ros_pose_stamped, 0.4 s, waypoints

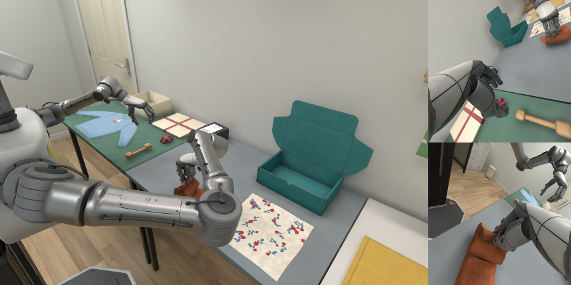R 529 -88 72, -4 9 -100, -42 90 10, 2, tips 17 40 135, 25 56 136, 6 59 137, -11 52 132. L 542 324 173, 14 -11 -98, -78 60 -18, 56, tips 13 -14 134, 24 -86 135, 7 -87 135, -11 -87 132. Base. Camera 131 -784 724, 53 68 -51, 79 -61 1
right_pose: {position: {x: 0.5289, y: -0.0876, z: 0.0718}, orientation: {x: 0.215, y: -0.975, z: -0.048, w: 0.009}}
right_gripper: {position: 0.0018}
right_thumb: {thumb_x: 0.0167, thumb_y: 0.0396, thumb_z: 0.1346}
right_index: {index_x: 0.0255, index_y: 0.0564, index_z: 0.1364}
right_middle: {middle_x: 0.0061, middle_y: 0.0587, middle_z: 0.1369}
right_ring: {ring_x: -0.0112, ring_y: 0.0520, ring_z: 0.1317}
left_pose: {position: {x: 0.5425, y: 0.3241, z: 0.1728}, orientation: {x: -0.441, y: 0.893, z: -0.080, w: 0.039}}
left_gripper: {position: 0.0561}
left_thumb: {thumb_x: 0.0127, thumb_y: -0.0145, thumb_z: 0.1337}
left_index: {index_x: 0.0244, index_y: -0.0864, index_z: 0.1352}
left_middle: {middle_x: 0.0068, middle_y: -0.0872, middle_z: 0.1350}
left_ring: {ring_x: -0.0109, ring_y: -0.0869, ring_z: 0.1316}
base: {forward: 0.0000, left: 0.0000, turn_left: 0.000}

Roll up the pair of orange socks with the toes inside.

right_pose: {position: {x: 0.5546, y: -0.1242, z: 0.0773}, orientation: {x: 0.244, y: -0.928, z: -0.274, w: 0.070}}
right_gripper: {position: 0.0000}
right_thumb: {thumb_x: 0.0213, thumb_y: 0.0737, thumb_z: 0.1183}
right_index: {index_x: 0.0197, index_y: 0.0344, index_z: 0.1262}
right_middle: {middle_x: 0.0056, middle_y: 0.0450, middle_z: 0.1297}
right_ring: {ring_x: -0.0112, ring_y: 0.0525, ring_z: 0.1316}
left_pose: {position: {x: 0.5427, y: 0.3237, z: 0.1729}, orientation: {x: -0.441, y: 0.893, z: -0.079, w: 0.039}}
left_gripper: {position: 0.0560}
left_thumb: {thumb_x: 0.0131, thumb_y: -0.0145, thumb_z: 0.1338}
left_index: {index_x: 0.0246, index_y: -0.0869, index_z: 0.1350}
left_middle: {middle_x: 0.0063, middle_y: -0.0877, middle_z: 0.1347}
left_ring: {ring_x: -0.0113, ring_y: -0.0878, ring_z: 0.1321}
base: {forward: -0.0001, left: -0.0001, turn_left: -0.001}
